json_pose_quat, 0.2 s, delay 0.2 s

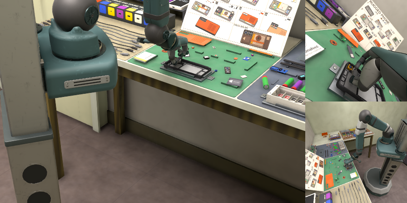R 460 303 14, 20 16 -97, 80 55 26, 1, tips 17 35 106, 18 57 108, 7 44 64. Base. Camera -100 -1131 767, 26 82 -51, 95 -30 0
{"arm": {"position": [0.460, 0.303, 0.014], "rotation": [0.055, 0.460, 0.878, 0.118], "gripper": 0.001, "thumb": [0.017, 0.035, 0.106], "index": [0.018, 0.057, 0.108], "middle": [0.007, 0.044, 0.064]}, "base": [0.000, 0.000, 0.000]}

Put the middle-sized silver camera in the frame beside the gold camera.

{"arm": {"gripper": 0.005, "thumb": [0.017, 0.032, 0.106], "index": [0.017, 0.060, 0.108], "middle": [0.007, 0.044, 0.065]}}
